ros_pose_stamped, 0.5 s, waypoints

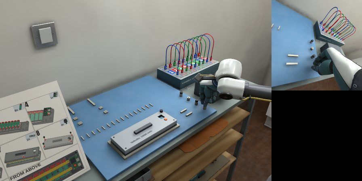R 389 -508 48, 0 0 -100, 64 -77 0, 2, tips 16 39 125, 21 54 125, 3 59 127, -13 50 122, -28 52 110. Base. Camera 220 334 595, 45 -73 -51, -86 -51 -1
pose: {position: {x: 0.3894, y: -0.5084, z: 0.0479}, orientation: {x: -0.941, y: -0.338, z: -0.001, w: 0.001}}
gripper: {position: 0.0024}
thumb: {thumb_x: 0.0157, thumb_y: 0.0391, thumb_z: 0.1250}
index: {index_x: 0.0211, index_y: 0.0541, index_z: 0.1251}
middle: {middle_x: 0.0032, middle_y: 0.0589, middle_z: 0.1266}
ring: {ring_x: -0.0127, ring_y: 0.0503, ring_z: 0.1216}
little: {little_x: -0.0279, little_y: 0.0520, little_z: 0.1097}
base: {forward: 0.0000, left: 0.0000, turn_left: 0.000}

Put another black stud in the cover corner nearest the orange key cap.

pose: {position: {x: 0.4107, y: -0.4553, z: 0.0913}, orientation: {x: -0.941, y: -0.338, z: -0.002, w: 0.001}}
gripper: {position: 0.0003}
thumb: {thumb_x: 0.0145, thumb_y: 0.0462, thumb_z: 0.1224}
index: {index_x: 0.0208, index_y: 0.0516, index_z: 0.1243}
middle: {middle_x: 0.0038, middle_y: 0.0536, middle_z: 0.1244}
ring: {ring_x: -0.0124, ring_y: 0.0509, ring_z: 0.1217}
little: {little_x: -0.0278, little_y: 0.0525, little_z: 0.1097}
